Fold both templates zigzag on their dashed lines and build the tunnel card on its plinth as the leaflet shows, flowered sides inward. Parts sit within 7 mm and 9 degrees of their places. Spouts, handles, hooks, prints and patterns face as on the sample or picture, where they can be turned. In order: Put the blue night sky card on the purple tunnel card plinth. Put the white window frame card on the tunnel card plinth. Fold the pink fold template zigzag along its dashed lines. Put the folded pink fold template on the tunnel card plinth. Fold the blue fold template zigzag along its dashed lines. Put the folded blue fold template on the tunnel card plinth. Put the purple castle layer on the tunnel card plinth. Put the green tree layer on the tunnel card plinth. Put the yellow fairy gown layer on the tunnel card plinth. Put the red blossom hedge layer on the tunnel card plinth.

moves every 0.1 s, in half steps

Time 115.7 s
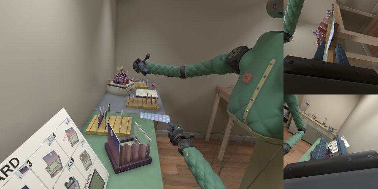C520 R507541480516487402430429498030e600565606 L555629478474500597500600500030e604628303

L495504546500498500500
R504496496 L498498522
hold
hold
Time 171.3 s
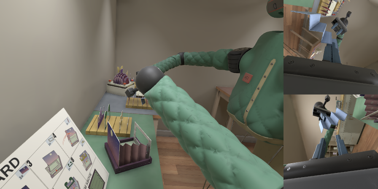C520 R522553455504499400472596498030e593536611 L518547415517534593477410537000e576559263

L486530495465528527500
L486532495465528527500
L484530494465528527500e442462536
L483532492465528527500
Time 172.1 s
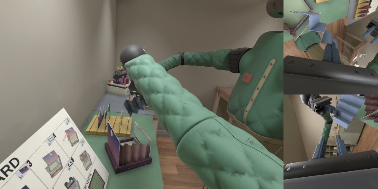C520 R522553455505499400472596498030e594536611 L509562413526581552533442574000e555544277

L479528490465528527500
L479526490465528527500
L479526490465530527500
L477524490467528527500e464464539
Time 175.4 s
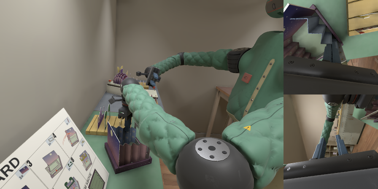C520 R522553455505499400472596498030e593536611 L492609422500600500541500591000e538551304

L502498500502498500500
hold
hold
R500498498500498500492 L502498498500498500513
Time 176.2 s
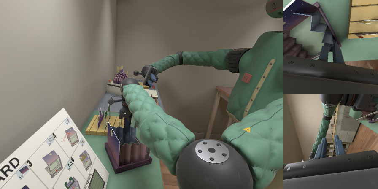C520 R518556455510507401466594503022e588533609 L492609422500600500525500597013e538552304

R440538496535474528500 L502490498500480500500
R438542496537472530500 L502480496500492500517
R438542498539472530500 L505460492
R438540500539472532500 L509444487500502502500
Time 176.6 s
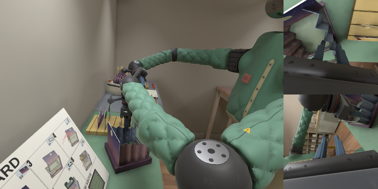C520 R504565455525536410445582518022e572526600 L492605421500600500516500599030e538551303

R436540500539472532500 L515434473
R434542501539472532500e416462433 L521434456500504500500
R434540501537474530500e421462430 L528448439500506498500
R432538501537472530500 L534458421500506500500
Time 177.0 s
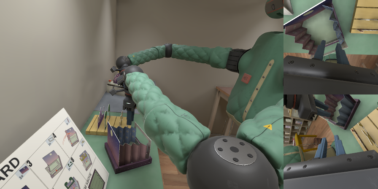C520 R490574455530565430425561524022e556518588 L496593413500600500519500598030e541544295

R432538501537472530500 L539468413500508500500
R431540503539472532500 L542474408500508500500
R429538505539474532500e434468419 L544476406500508500500
R427538505539472532500e436466415 L544474406500508498500
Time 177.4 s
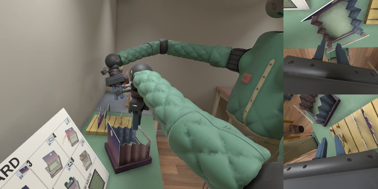C520 R474583457525587457409537521022e544511574 L504587394499600500524500597030e553540278

R427536505537472532500 L544474406500508498500
R427536505537472532500 L544474406500508500500
R429534505537474530500 L544476406500508500500e575476433
R435530503533476528500 L544476406498508500500
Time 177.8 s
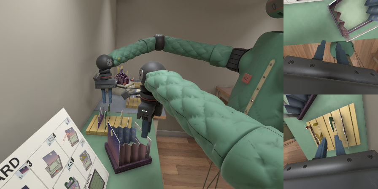C520 R458591458510598486401512508022e534504559 L513582374500600501530500595030e570536261

R451522503526482521500 L542474408498508500500
R470514503517488514500 L541474410500508498500
R488506503507494507500 L541474410500508498500
L541478416500506500500
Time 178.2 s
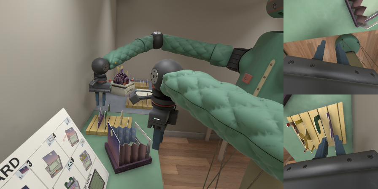C520 R450594458501600500400501499022e529502551 L521577354500600501536499593030e589531248

L538488425498506500500
L530500439498506500500
L518504460
L511504475
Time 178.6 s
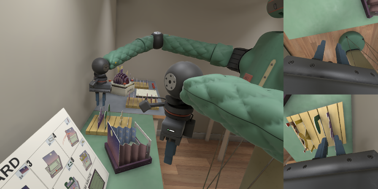C520 R451594458501600500400501499022e529502551 L527577340500600500539500592030e605529241

L505500490
L504498500
hold
hold
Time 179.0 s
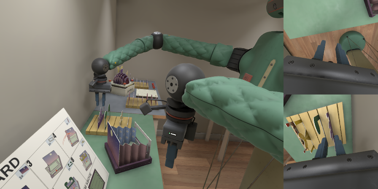C520 R450595458501600500400501499022e529502551 L528577339500600500539500592030e606529240

hold
hold
R502498502 L502496502
R502498504 L500496504
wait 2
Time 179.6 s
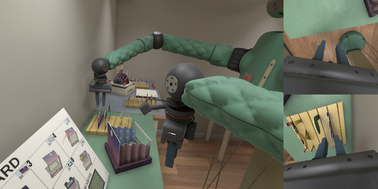C520 R450595458501600500400501499022e530502551 L527577339500600500539500592030e606529240

hold
R504506502500500502500
R504518502
R502532504
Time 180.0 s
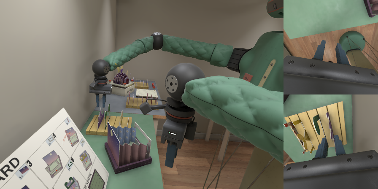C520 R451597458500600500400500499022e529503552 L527577339500600500539500592030e606529240

R502538504e488526483
R502534502e488520481
R502520502500498502500
R502506502
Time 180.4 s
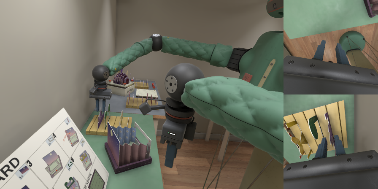C520 R450604459499600500400499498022e529506550 L527577339500600500539500592030e606529240

R504498502
hold
R502498502500502500478
hold
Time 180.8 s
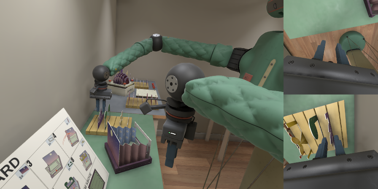C520 R451604459499600500400499499009e529506551 L527577339500600500539500592030e606529240

R502498502500500500500
hold
hold
hold
R502488502
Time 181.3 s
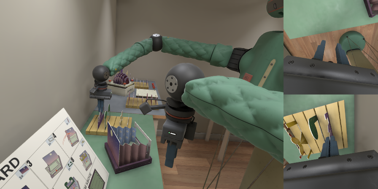C520 R451604459499600500400499499001e529506551 L527577339500600500539500592030e606529240

R502476502
R502454502
R504434502
R504412502
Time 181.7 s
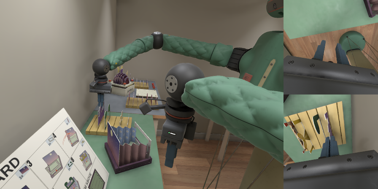C520 R451594459499600500400499499001e530502552 L527577339500600500539500592030e606529240

R504400500e503460492
R507398493500498500500
R512410483500496500500
R519428468498494500500
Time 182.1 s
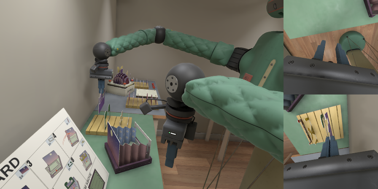C520 R452574456499600500400499497001e532493553 L527577339500600500539500592030e606529240

R529446453496490498500
R539466436496486498500
R546478418496482500500e477494451
R551488411496480500500e475496447
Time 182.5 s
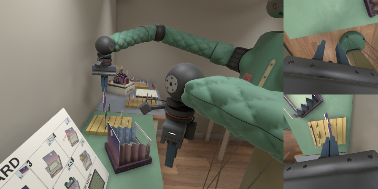C520 R460567441500600497401499486001e530489548 L527577339500600500539500592030e606529240

R553490409496480500500e474502443
R556492407496480498500e472510441 L504496502
R554492407494480497500e474508441
R551492409494482499500
